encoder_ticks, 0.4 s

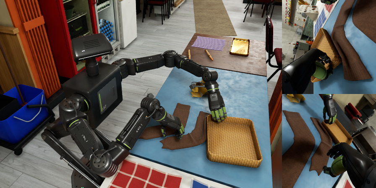R joints 77 29 -58 110 64 -89 35, 473 -38 875, -1 -1 -100, 81 59 -2, 40, tips 15 20 124, 21 74 125, 4 75 125, -12 75 122, -28 77 109. L joints 97 44 -96 72 111 -52 -58, 637 224 840, 35 12 -93, -29 96 1, 16, tips 16 -38 121, 21 -63 124, 4 -75 125, -12 -73 122, -28 -75 109. Torso joints 234. Base. Camera 725 -786 1661, -39 72 -58, 89 46 -3
2921,2377,1391,3300,2780,1032,2452,40,15,20,124,21,74,125,4,75,125,-12,75,122,-28,77,109,3156,2544,961,2863,3311,1451,1385,16,16,-38,121,21,-63,124,4,-75,125,-12,-73,122,-28,-75,109,234,0,0,2048

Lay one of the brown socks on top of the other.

2914,2345,1376,3270,2762,1055,2432,40,15,19,124,21,74,125,4,75,125,-12,74,122,-28,77,110,3145,2543,963,2859,3309,1458,1379,36,15,-21,124,21,-72,125,4,-72,126,-12,-74,122,-28,-75,109,234,0,0,2048
